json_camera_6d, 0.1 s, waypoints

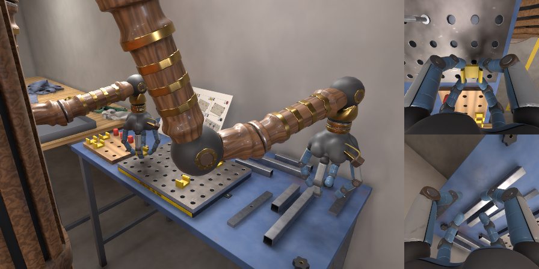R 359 154 790, -1 92 39, -74 -27 61, 59, tips 0 -40 179, 39 0 179, 0 40 179, -40 0 179. L -254 71 1139, -2 91 40, 5 40 -91, 45, tips 0 33 178, 31 1 178, -2 -32 178, -32 -1 178. Base. Camera 1454, 1 -92 -39
{"right": {"position": [0.359, 0.154, 0.790], "rotation": [-0.669, 0.285, -0.686, -0.743, -0.273, 0.612], "gripper": 0.059, "thumb": [0.000, -0.040, 0.179], "index": [0.039, 0.000, 0.179], "middle": [0.000, 0.040, 0.179], "ring": [-0.040, 0.000, 0.179]}, "left": {"position": [-0.254, 0.071, 1.139], "rotation": [0.998, -0.003, 0.058, 0.054, 0.404, -0.913], "gripper": 0.045, "thumb": [0.000, 0.033, 0.178], "index": [0.031, 0.001, 0.178], "middle": [-0.002, -0.032, 0.178], "ring": [-0.032, -0.001, 0.178]}, "base": [0.000, 0.000, 0.000]}

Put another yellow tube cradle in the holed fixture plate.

{"right": {"position": [0.358, 0.153, 0.790], "rotation": [-0.669, 0.286, -0.686, -0.743, -0.272, 0.612], "gripper": 0.060, "thumb": [0.000, -0.040, 0.180], "index": [0.040, 0.000, 0.179], "middle": [0.000, 0.040, 0.179], "ring": [-0.040, 0.000, 0.179]}, "left": {"position": [-0.228, 0.085, 1.114], "rotation": [0.999, -0.008, 0.049, 0.048, 0.393, -0.918], "gripper": 0.031, "thumb": [0.000, 0.025, 0.175], "index": [0.022, -0.005, 0.174], "middle": [0.004, -0.022, 0.174], "ring": [-0.023, 0.006, 0.174]}, "base": [0.000, 0.000, 0.000]}
